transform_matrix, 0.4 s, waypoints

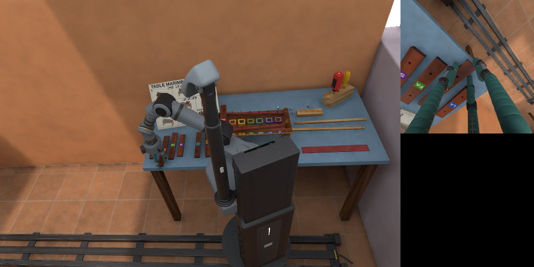R 429 401 17, -1 0 -100, -91 40 1, 45. Base. Camera -670 317 1329, 68 -11 -73, -32 -94 -15
matrix: -0.404 -0.915 -0.007 0.429 -0.915 0.404 0.003 0.401 0.000 0.007 -1.000 0.017; gripper: 0.045
base: 0.000 0.000 0.000

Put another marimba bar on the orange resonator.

matrix: -0.403 -0.915 -0.006 0.429 -0.915 0.403 0.005 0.401 -0.002 0.008 -1.000 0.020; gripper: 0.056
